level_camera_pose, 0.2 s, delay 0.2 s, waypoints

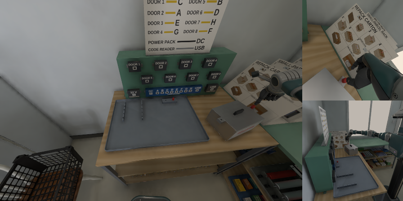R 637 419 433, 0 100 -1, 82 0 58, 17, tips 15 24 125, 15 69 125, 6 43 74, -10 40 66, -22 39 60. Base. Camera 581, 0 69 73, 100 0 0
R659605358500600499582500558017t500500500i500500500m500500500r500500500l500500500 B500500500

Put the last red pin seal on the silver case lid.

R659601358500600499582500558017i500501500
